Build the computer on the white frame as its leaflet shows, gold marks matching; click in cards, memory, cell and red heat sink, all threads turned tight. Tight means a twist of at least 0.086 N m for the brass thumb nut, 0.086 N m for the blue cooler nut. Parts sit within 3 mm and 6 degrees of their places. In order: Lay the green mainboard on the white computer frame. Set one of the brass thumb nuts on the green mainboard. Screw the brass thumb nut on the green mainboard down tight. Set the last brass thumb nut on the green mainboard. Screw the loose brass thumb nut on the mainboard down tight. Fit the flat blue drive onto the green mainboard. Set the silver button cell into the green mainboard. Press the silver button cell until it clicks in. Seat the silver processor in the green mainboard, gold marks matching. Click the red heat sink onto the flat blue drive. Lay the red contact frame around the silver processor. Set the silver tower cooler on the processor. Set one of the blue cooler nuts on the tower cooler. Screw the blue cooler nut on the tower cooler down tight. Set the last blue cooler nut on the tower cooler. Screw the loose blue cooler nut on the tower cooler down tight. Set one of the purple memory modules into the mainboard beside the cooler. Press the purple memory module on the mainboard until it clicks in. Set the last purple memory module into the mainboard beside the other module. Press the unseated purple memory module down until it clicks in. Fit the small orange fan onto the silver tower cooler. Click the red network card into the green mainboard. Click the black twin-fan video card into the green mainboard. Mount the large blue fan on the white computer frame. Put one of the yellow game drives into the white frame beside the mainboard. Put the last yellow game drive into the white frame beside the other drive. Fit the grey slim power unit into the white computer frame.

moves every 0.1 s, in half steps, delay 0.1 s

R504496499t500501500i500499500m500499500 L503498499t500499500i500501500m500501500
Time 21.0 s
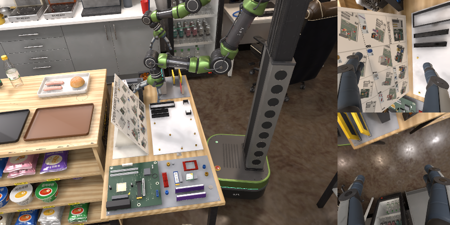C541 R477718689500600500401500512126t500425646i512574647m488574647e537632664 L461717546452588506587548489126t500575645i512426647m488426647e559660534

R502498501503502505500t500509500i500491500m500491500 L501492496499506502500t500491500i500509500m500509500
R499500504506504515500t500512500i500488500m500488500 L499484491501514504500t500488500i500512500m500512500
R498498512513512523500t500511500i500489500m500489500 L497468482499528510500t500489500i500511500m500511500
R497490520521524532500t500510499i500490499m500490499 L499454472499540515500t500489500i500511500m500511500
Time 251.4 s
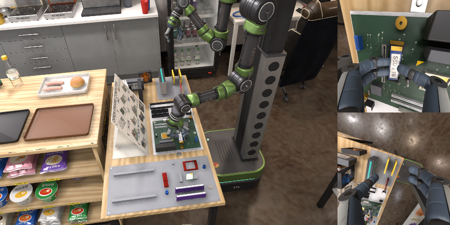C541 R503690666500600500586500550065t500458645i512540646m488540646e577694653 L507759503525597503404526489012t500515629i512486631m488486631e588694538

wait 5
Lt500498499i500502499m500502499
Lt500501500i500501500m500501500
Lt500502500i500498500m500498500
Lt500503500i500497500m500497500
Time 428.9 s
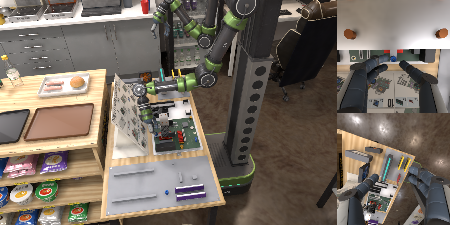C541 R481678655500600500586500551065t500458645i512540646m488540646e555681642 L471745505526597501504500400025t500521646i512480647m488480646e541675528

L498492499500492500500
hold
hold
hold
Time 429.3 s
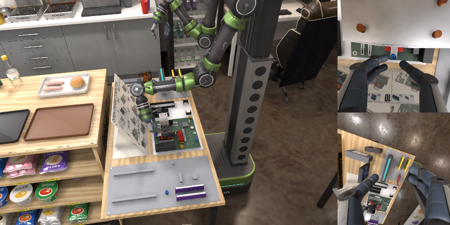C541 R481678655500600500586500551065t500458645i512540646m488540646e555681642 L470743505526597503511500401025t500521646i512480647m488480646e539675527

L505500484499500502500
L508500468499500506500
L515502441498500511500
L521504421499500513500
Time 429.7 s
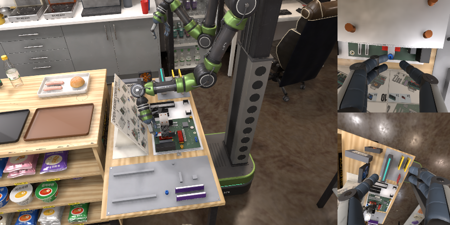C541 R481678655500600500586500551065t500458645i512540646m488540646e555681642 L470743502524597503511500401025t500521646i512480647m488480646e540675527

L525506398499498516500
L527506385497500520500
L529508377496500521500
L530508372496500521500
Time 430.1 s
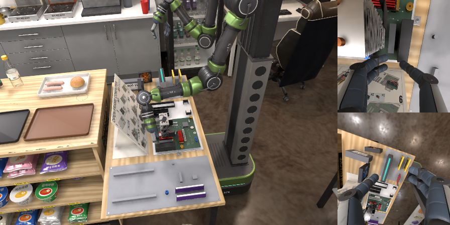C541 R481677655500600500586500551065t500458645i512540646m488540646e555681642 L474745485515599502511501401025t500521646i512480647m488480646e546677524

L532508372496500521500
L530506372496500521500
L530506372496500521500
L530506372496500521500
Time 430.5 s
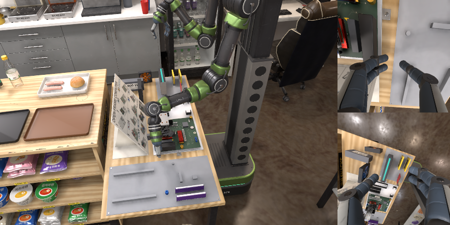C541 R481677655500600500586500551065t500458645i512540646m488540646e555681642 L479746463503600501511501401025t500521646i512480647m488480646e551678520

L530508372496500521500
L531508374496500521500
L530506372496500521500
L531506374496498521500
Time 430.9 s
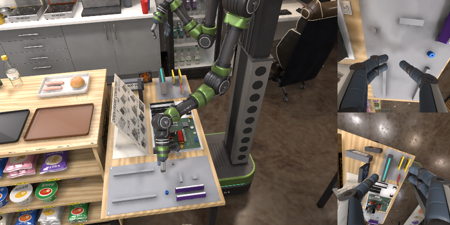C541 R481677655500600500586500551065t500458645i512540646m488540646e555681642 L483748442491600500511501401025t500521646i512480647m488480646e553677514

L528508386495498520500
L524512400496498518500
L518516426496500514500
L514518447496500510500
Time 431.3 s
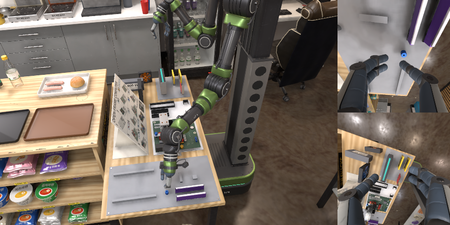C541 R481677655500600500586500551065t500458645i512540646m488540646e555681642 L487750422479598498512501401025t500521646i512480647m488480646e552675506

L509518470
L507514485498500503500
hold
hold
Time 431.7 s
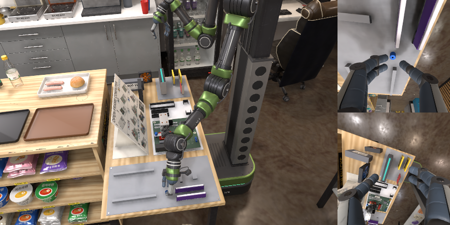C541 R481677655500600500586500551065t500458645i512540646m488540646e555681642 L488753417476597497512500401025t500521646i512480647m488480646e551674502

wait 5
L501498503
hold
hold
L501508503
L501516503
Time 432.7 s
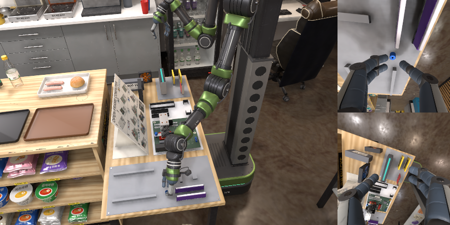C541 R481677655500600500586500551065t500458645i512540646m488540646e555681642 L488753417476597497512500401025t500521646i512480647m488480646e551674502

L501524503
L501524503
L501520503
L502514501
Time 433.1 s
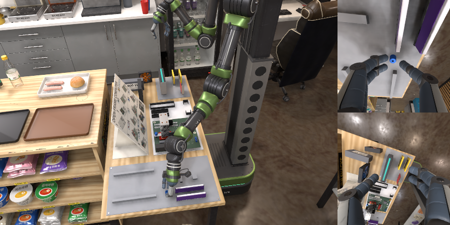C541 R481677655500600500586500551065t500458645i512540646m488540646e555681642 L488757417476597497512500401025t500521646i512480647m488480646e550673501

hold
hold
hold
hold
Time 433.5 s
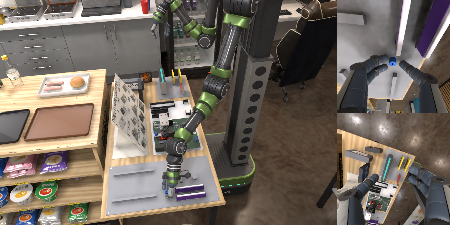C541 R481677655500600500586500551065t500458645i512540646m488540646e555681642 L488759417476597497512500401025t500521646i512480647m488480646e550673500

Lt500495500i500505500m500504501
hold
Lt500495500i500505500m500504500
Lt500495500i500505500m500506500
Lt500495500i500505500m500506500
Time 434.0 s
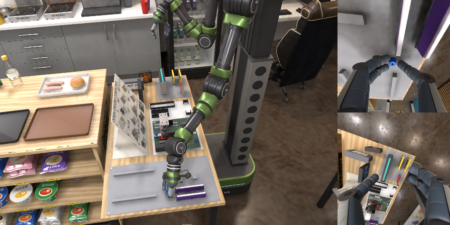C541 R481677655500600500586500551065t500458645i512540646m488540646e555681642 L488759417476597497512500401015t500516646i512485647m488483647e550673500

Lt500495500i500505500m500505500
Lt500495500i500505500m500506500
Lt500498499i500501499m500502499
Lt500494497i500504498m500505498
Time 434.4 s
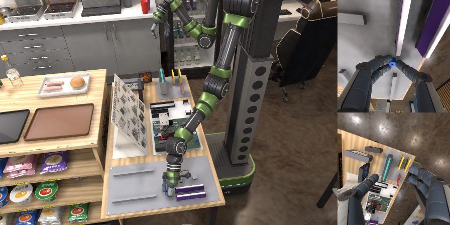C541 R481677655500600500586500551065t500458645i512540646m488540646e555681642 L488758417476597497512500401007t500512646i512489647m488488648e550673500

Lt500490495i500508497m500508496
Lt500487494i500510496m500510496
Lm500510496
Lm500510496
